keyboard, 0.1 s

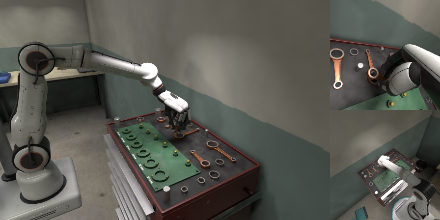R 51 488 880, -2 100 -1, 99 2 -17, 11, tips 22 51 176, 34 83 178, 10 82 177, -15 61 79, -31 59 72. Base. Camera 562, -1 41 91, 100 1 0

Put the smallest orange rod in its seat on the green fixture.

> a9 r1 w4 q6 x11
